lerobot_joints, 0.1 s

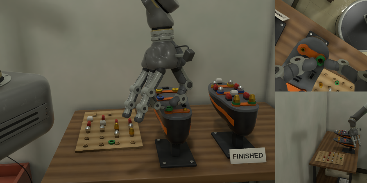R joints 46 37 36 116 -56 53 -142, 497 -161 165, -9 -11 -99, -83 56 1, 14, tips 0 -21 158, 30 110 168, 0 16 160, -30 110 168. Torso joints 791. Base. Camera -159 -379 427, 86 40 -30, 41 -91 -3
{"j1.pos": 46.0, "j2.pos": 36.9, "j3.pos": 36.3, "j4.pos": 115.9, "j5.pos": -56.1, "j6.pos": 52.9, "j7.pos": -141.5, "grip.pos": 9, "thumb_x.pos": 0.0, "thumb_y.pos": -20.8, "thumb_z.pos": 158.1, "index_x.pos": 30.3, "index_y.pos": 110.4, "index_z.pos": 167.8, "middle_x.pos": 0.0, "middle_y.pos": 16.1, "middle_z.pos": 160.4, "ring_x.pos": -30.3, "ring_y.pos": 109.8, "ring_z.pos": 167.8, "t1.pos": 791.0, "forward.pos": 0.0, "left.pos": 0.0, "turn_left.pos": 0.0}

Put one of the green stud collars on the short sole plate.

{"j1.pos": 45.8, "j2.pos": 37.2, "j3.pos": 36.0, "j4.pos": 116.1, "j5.pos": -56.4, "j6.pos": 52.2, "j7.pos": -141.0, "grip.pos": 0, "thumb_x.pos": 0.0, "thumb_y.pos": -19.3, "thumb_z.pos": 157.1, "index_x.pos": 30.3, "index_y.pos": 110.3, "index_z.pos": 167.8, "middle_x.pos": 0.0, "middle_y.pos": 13.3, "middle_z.pos": 159.0, "ring_x.pos": -30.3, "ring_y.pos": 109.9, "ring_z.pos": 167.7, "t1.pos": 791.1, "forward.pos": -0.1, "left.pos": 0.0, "turn_left.pos": 0.0}
